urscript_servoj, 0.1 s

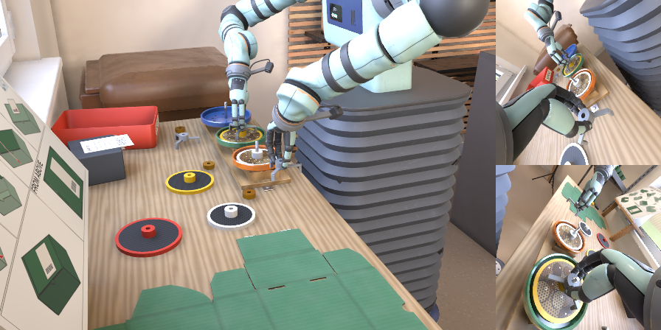R joints 48 51 -68 127 59 -63 40, 341 -57 79, 0 0 -100, 45 90 0, 20, tips 13 23 104, 20 56 105, 5 55 105. L joints 65 86 -92 125 111 -29 -40, 337 229 94, 0 -1 -100, -17 99 -1, 18, tips 13 -23 104, 20 -55 106, 5 -53 106. Torso joints 261. Base. Camera 671 1127 529, -25 -87 -42, -96 29 -2
servoj([0.8301, 0.8962, -1.1850, 2.2211, 1.0326, -1.0994, 0.7041]) # right
rq_move(193) # right
set_thumb([0.013, 0.023, 0.104]) # right
set_index([0.020, 0.056, 0.105]) # right
set_middle([0.005, 0.055, 0.105]) # right
servoj([1.1322, 1.4987, -1.6102, 2.1765, 1.9380, -0.5044, -0.7028]) # left
rq_move(197) # left
set_thumb([0.013, -0.023, 0.104]) # left
set_index([0.020, -0.055, 0.106]) # left
set_middle([0.005, -0.053, 0.106]) # left
set_torso([0.261])
set_base([0.000, 0.000, 0.0000])

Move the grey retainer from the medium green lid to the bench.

servoj([0.8991, 0.9311, -1.1836, 2.2463, 1.1418, -1.0878, 0.6383]) # right
rq_move(243) # right
set_thumb([0.014, 0.038, 0.100]) # right
set_index([0.019, 0.049, 0.103]) # right
set_middle([0.005, 0.046, 0.102]) # right
servoj([1.0469, 1.5047, -1.6445, 2.1302, 1.8061, -0.3584, -0.6483]) # left
rq_move(244) # left
set_thumb([0.014, -0.038, 0.100]) # left
set_index([0.018, -0.046, 0.103]) # left
set_middle([0.005, -0.045, 0.102]) # left
